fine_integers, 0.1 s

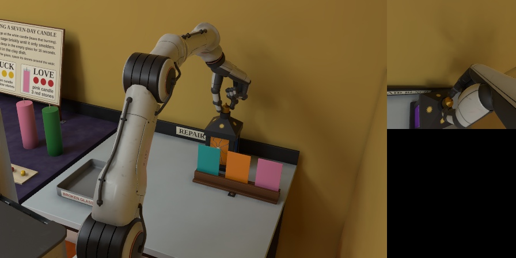R 789 101 1096, 0 2 -100, 89 -45 -1, 17, tips 21 39 177, 21 94 178, 9 62 105, -14 57 94, -30 56 84. Base. Camera -410 -451 1667, 77 44 -45, 51 -86 4
78907,10075,109638,-26628,-16386,-93,1722,2141,3931,17660,2125,9411,17845,932,6154,10486,-1388,5679,9386,-3046,5583,8373,0,0,0

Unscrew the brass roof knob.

79002,10116,109613,-29102,-11672,136,1714,2115,3980,17657,2185,9321,17828,921,6193,10545,-1393,5670,9380,-3002,5557,8417,2,-6,-1
